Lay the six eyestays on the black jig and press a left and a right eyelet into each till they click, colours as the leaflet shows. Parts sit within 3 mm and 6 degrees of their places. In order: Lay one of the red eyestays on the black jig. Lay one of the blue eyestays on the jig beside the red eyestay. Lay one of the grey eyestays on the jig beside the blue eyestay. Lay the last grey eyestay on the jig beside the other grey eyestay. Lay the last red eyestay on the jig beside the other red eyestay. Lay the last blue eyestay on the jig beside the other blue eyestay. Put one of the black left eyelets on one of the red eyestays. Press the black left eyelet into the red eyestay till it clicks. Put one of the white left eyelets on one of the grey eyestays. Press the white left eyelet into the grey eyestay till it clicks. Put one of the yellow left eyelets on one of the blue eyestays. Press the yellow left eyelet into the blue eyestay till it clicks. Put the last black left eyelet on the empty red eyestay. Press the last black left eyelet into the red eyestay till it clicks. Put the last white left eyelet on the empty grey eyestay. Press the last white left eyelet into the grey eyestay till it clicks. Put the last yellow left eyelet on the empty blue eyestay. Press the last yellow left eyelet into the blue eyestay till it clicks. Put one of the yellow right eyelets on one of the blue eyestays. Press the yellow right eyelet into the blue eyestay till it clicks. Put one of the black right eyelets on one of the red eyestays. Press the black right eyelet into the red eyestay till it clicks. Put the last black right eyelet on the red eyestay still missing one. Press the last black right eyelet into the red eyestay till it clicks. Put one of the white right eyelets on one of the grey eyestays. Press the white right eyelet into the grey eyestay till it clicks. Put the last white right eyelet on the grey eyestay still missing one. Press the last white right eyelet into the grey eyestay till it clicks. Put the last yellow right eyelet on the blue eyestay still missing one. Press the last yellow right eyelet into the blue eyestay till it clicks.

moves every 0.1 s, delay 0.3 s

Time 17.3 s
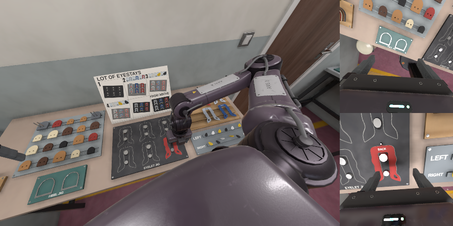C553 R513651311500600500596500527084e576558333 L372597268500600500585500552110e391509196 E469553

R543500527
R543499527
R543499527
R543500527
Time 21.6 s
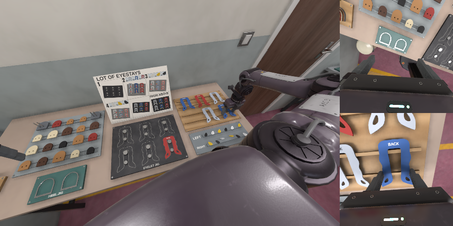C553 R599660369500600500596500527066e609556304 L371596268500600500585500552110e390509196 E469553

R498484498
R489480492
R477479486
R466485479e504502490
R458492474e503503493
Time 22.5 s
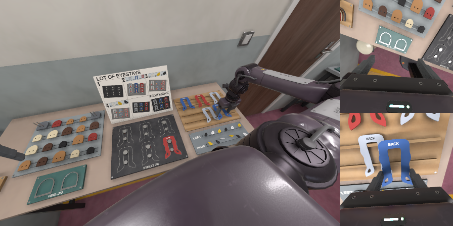C553 R582650359500600500596500527066e613556297 L371596268500600500585500552110e390509196 E469553

R454499472
R454499473
R454499473
R454500473
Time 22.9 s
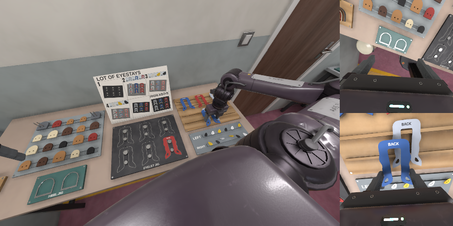C553 R561650347500600500596500526066e612556299 L371596268500600500585500552110e390509196 E469553

R454500473
R454499473e471498535
R454499473e464497536
R454499473
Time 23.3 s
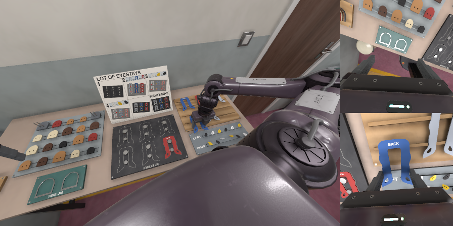C553 R540650335500600500596500527066e606556309 L371596268500600500585500552110e390509196 E469553

R454499473
R455499473
R454499472e444500528
R454499473e437493524
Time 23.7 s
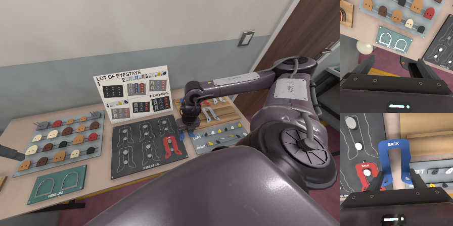C553 R519650324500600500596500527066e591555324 L371596268500600500585500552110e390509196 E469553

R454500473e435493517
R455500473e436498511
R455500473e436497504
R457503475e439498498
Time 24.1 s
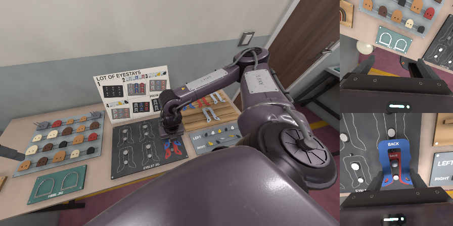C553 R499650312500600500596500527066e565554337 L372596268500600500585500552110e391509196 E469553

R464507479e452504496
R473510483e465508494
R484511489e477509495 Le499501503
R493511495
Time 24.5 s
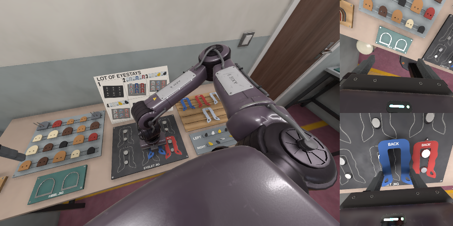C553 R479652301501600500596499527066e537553339 L372597268500600500585500552110e391509196 E469553

R498507499
hold
hold
hold
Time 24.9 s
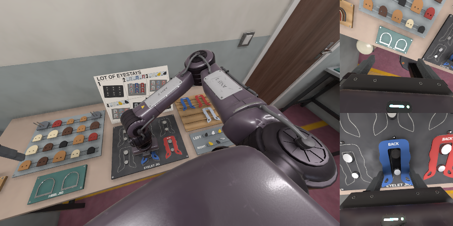C553 R473656297500600499596500526066e527557337 L372596268500600500585500552110e391509196 E469553

hold
hold
R503500500
R504500500
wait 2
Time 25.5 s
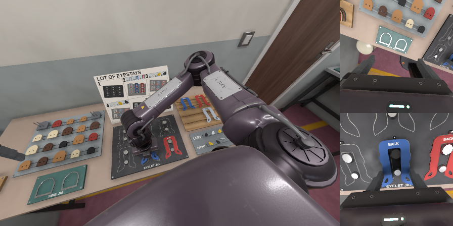C553 R472657297500600500596500527066e526557337 L372596268500600500585500552110e391509196 E469553

hold
R501502500503500501500
R501505500506501501500
R502507499504500501500
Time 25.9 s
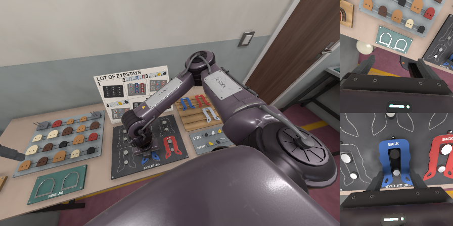C553 R473657297500600500596500527066e527557337 L372596268500600500585500552110e391509196 E469553

R502506499
R502505500
R501505500
hold
